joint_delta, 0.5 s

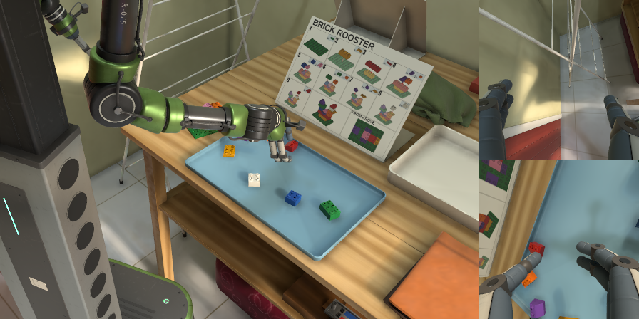R joints 48 -20 92 69 -38 76, 377 -434 76, 37 -26 -89, -93 -13 -35, 50, tips 0 -34 146, 12 33 147, -12 33 146. L joints 18 -12 110 29 -92 27, 487 281 194, 66 10 -74, -42 -78 -47, 126, tips 0 75 145, 12 -74 147, -12 -74 147. Torso joints 816. Base. Camera -657 -661 951, 71 25 -66, 36 -93 4

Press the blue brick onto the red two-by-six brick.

R657571501189326873499i500499500m500500500 B500500500
